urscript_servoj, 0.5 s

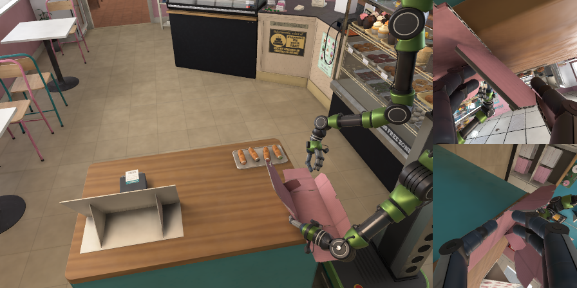R joints 41 -17 84 35 -63 -148, 338 -222 27, 28 84 -47, -35 54 76, 21, tips 0 -19 145, 12 18 147, -12 18 147. L joints 11 17 34 -83 66 -76, 516 89 41, -3 -86 -52, 90 -24 35, 76, tips 0 47 146, 12 -47 147, -12 -45 147. Torso joints 782. Base. Camera 943 877 1123, -9 -78 -62, -99 15 -4
servoj([0.7205, -0.2955, 1.4637, 0.6138, -1.0921, -2.5775]) # right
rq_move(213) # right
set_thumb([0.000, -0.019, 0.145]) # right
set_index([0.012, 0.018, 0.147]) # right
set_middle([-0.012, 0.018, 0.147]) # right
servoj([0.1994, 0.2923, 0.5987, -1.4487, 1.1512, -1.3249]) # left
rq_move(101) # left
set_thumb([0.000, 0.047, 0.146]) # left
set_index([0.012, -0.047, 0.147]) # left
set_middle([-0.012, -0.045, 0.147]) # left
set_torso([0.782])
set_base([0.000, 0.000, 0.0000])

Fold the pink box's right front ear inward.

servoj([0.5136, -0.3756, 1.4993, 0.6223, -0.9501, -2.4354]) # right
set_thumb([0.000, -0.020, 0.146]) # right
set_middle([-0.012, 0.019, 0.147]) # right
servoj([0.1937, 0.2973, 0.5573, -1.4218, 1.1566, -1.3948]) # left
rq_move(85) # left
set_index([0.012, -0.064, 0.146]) # left
set_middle([-0.012, -0.046, 0.147]) # left
set_torso([0.781])
set_base([0.000, 0.000, -0.0001])
